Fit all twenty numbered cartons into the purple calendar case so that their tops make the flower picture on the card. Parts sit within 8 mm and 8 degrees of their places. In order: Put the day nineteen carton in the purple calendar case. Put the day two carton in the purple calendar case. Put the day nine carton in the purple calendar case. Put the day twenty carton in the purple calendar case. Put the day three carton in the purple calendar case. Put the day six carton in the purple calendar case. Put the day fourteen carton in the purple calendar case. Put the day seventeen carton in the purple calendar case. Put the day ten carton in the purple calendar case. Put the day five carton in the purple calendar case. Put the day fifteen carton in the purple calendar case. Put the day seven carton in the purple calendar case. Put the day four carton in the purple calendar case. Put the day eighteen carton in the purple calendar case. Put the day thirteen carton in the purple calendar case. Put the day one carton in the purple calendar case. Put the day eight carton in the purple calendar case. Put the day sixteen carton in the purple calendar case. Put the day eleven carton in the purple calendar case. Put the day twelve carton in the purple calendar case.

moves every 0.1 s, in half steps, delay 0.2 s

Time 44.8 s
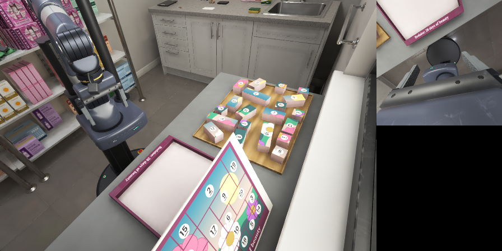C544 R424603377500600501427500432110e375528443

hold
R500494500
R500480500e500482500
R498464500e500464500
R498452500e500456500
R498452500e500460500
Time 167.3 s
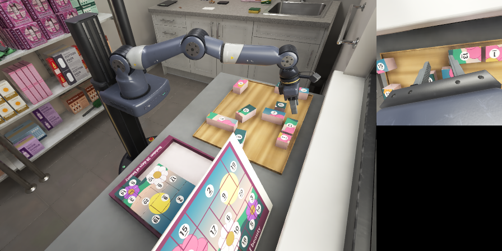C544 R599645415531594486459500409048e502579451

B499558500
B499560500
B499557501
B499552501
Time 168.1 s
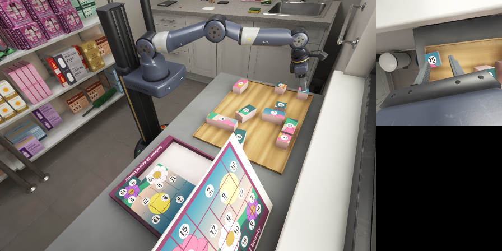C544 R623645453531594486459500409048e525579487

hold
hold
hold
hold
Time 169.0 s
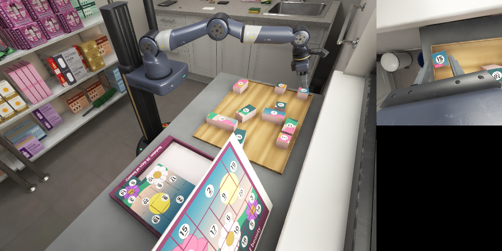C544 R625645455531594486459500409048e526580488

R498520500
R498512500
hold
hold
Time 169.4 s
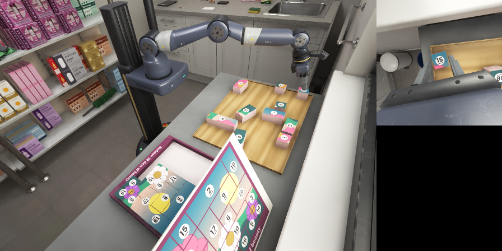C544 R625648455531594486459500409048e526582488

R496498499
hold
hold
hold
R496510499
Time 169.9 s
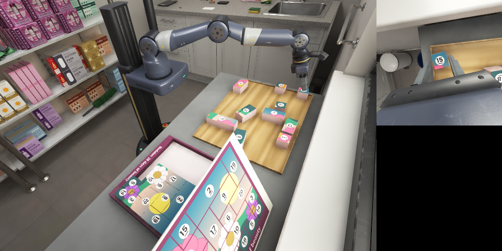C544 R625648455531594486459500409048e526582488

R496524499
R496530499
R496526499
R496516501
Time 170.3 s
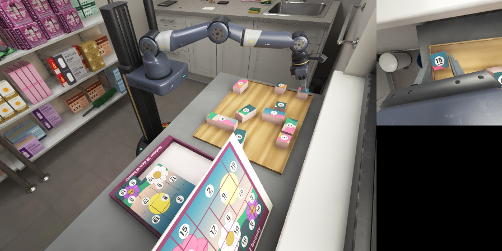C544 R625653455531594486459500409048e527583488

hold
hold
R498496500500500500487
hold
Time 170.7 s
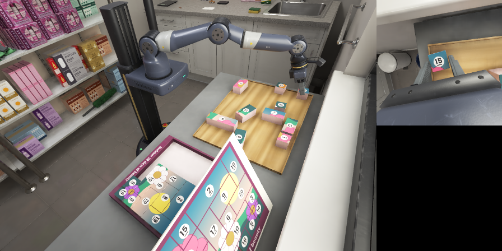C544 R625654455531594486459500409048e527584488

hold
R496498499
hold
hold
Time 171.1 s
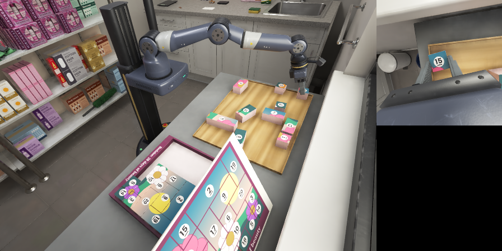C544 R625654455531594486459500409042e527584488

R498498500500500500490
hold
hold
R496476499
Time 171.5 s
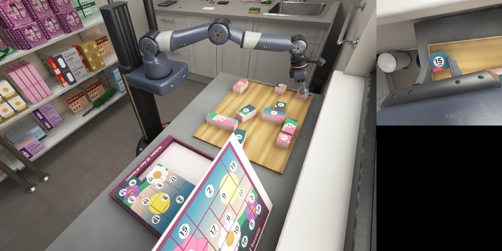C544 R625654455531594486459500409042e527584488

R496454499
R494440497
R489442492
R473452479
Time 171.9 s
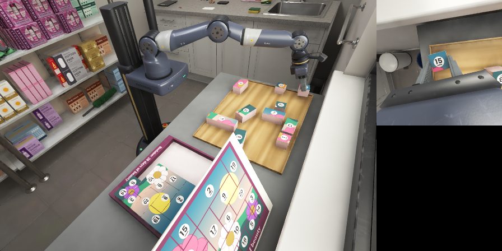C544 R625647455531594486459500409042e526580488

R453470464502502500500
R430480444502504500500
R413486428500504500500
R402490421500504500500
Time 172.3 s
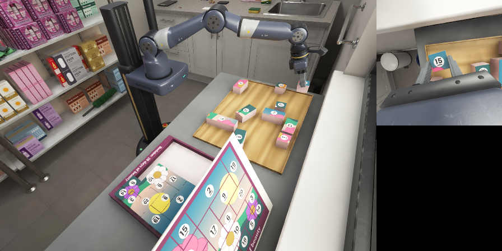C544 R616639447530594486458500409042e520566485

R402492421500504500500
R402494421500504500500
R402496421500504502500
R402496419500504502500
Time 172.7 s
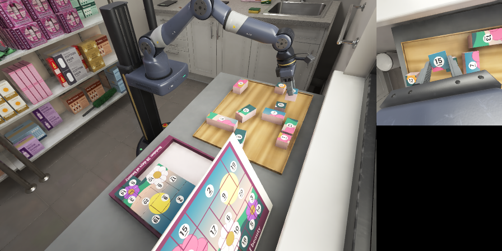C544 R592638428530594485455500411042e508551477

R404496421500506500500
R402496419500506500500
R404498421500504500500
R402500419500504500500
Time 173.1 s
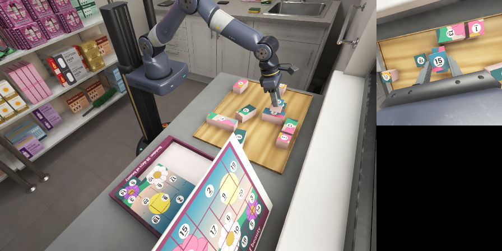C544 R574637413530594484452501412042e497544470

R402498421500506500500
R404498423500506502500
R404500421500506502500
R406500421500506500500
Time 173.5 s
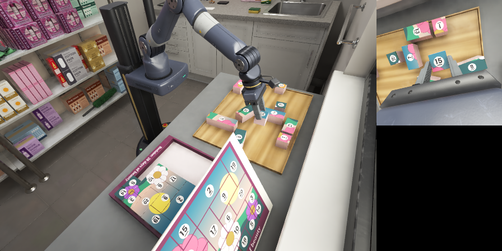C544 R553637396529594483449501414042e487542462

R406500423
R402500421498504500500
R404502421498506500500
R406502423500506502500
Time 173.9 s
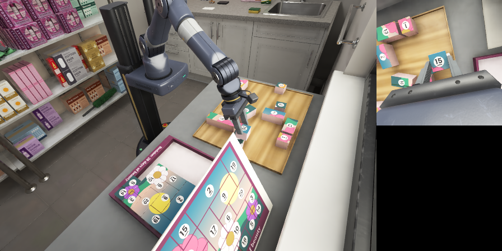C544 R532638378529594482446501416042e477543453

R406502423500504502500
R406502423500504500500
R404502421500504500500
R407504423498504500500
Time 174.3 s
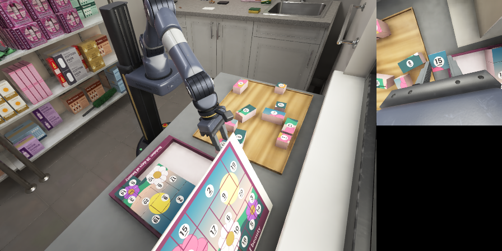C544 R509639359528594482443501418042e467549444

R413506428498504500500
R432506446
R453506464500502500500
R476502484
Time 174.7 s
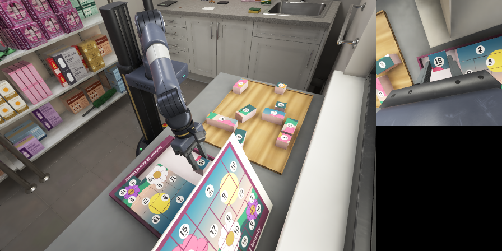C544 R492640345528594481441501419042e459558436

hold
hold
hold
R500498502
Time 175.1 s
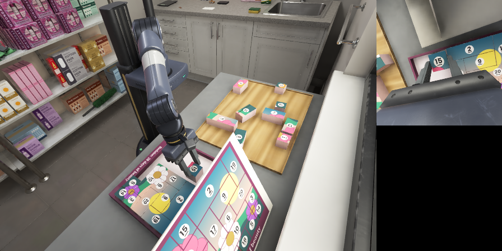C544 R490641344528594481441501419042e458560434

hold
hold
hold
R500498502
R501498504
R503498505
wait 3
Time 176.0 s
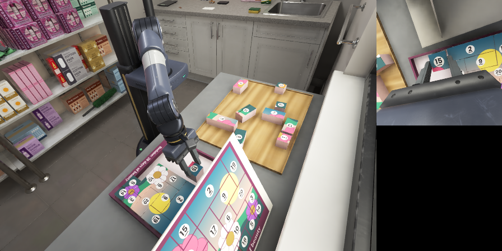C544 R491641344528594481441501419042e458560434

R498506502
R498514500498500500500
R500524500
R500528502
R498532502
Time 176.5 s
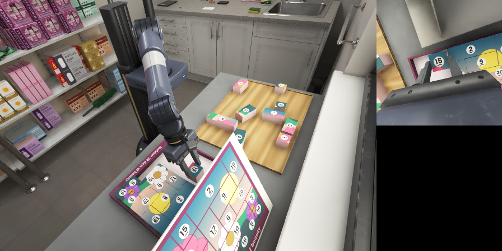C544 R491644344528594480441500419042e458561434

R496530499
R499522496
R503512494
hold
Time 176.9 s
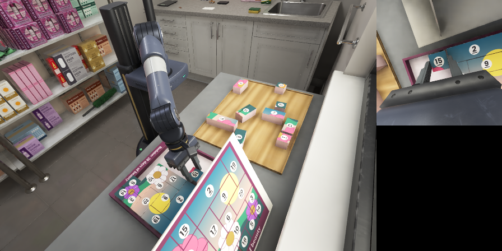C544 R490650343528594480441500419042e458565432

R500500500
hold
hold
R499498504500500500510
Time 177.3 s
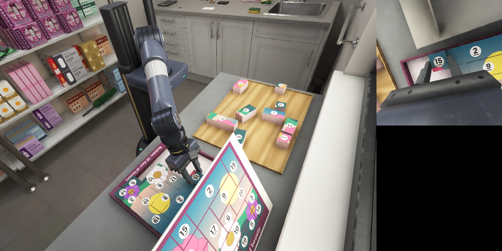C544 R491652342528594480441500419042e458566432

R499498504500500500506
hold
hold
hold
